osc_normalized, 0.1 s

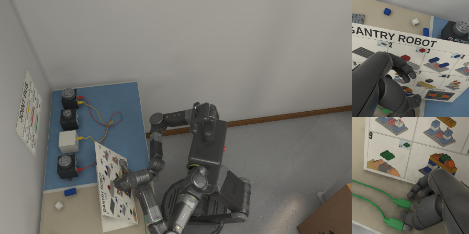R 301 257 19, -24 42 -87, 90 43 -3, 15, tips 15 26 124, 15 68 125, 6 43 75, -10 40 66, -22 39 60. L 397 267 261, 25 -66 -71, -61 -68 41, 31, tips 15 -24 124, 23 -70 125, 7 -70 125, -10 -40 66, -22 -39 60. Base. Camera 19 868 1652, 11 -60 -79, -97 -23 3

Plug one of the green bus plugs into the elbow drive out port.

[0.000, 0.000, 0.000, 0.000, 0.000, 0.000, 0.68, 0.000, 0.000, 0.000, 0.000, 0.000, 0.000, 0.000, 0.000, 0.000, 0.000, 0.000, 0.000, 0.000, 0.000, 0.000, 0.000, 0.000, 0.000, 0.000, 0.000, 0.000, 0.35, 0.000, 0.000, 0.000, 0.000, 0.000, 0.000, 0.000, 0.000, 0.000, 0.000, 0.000, 0.000, 0.000, 0.000, 0.000, 0.000, 0.000, 0.000]
